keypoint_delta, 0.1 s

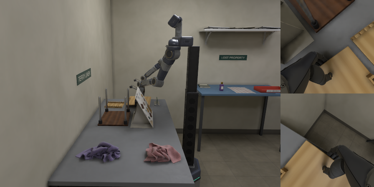R -10 669 2505, -18 77 -61, -2 62 79, 20, tips 15 33 123, 21 73 125, 4 63 125, -12 65 121, -27 78 109. L -37 669 2201, -7 77 64, 16 -62 77, 22, tips 16 -32 124, 21 -74 125, 4 -63 125, -12 -65 121, -27 -75 109. Base. Camera 1508, 0 24 97, 100 0 0

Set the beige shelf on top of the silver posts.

R499496498500512514501493491t500517494i500492499m500494498r500498499l500501500 L500496501497511487502493508t501483494i500509499m500505498r500503499l500501500 B500500500
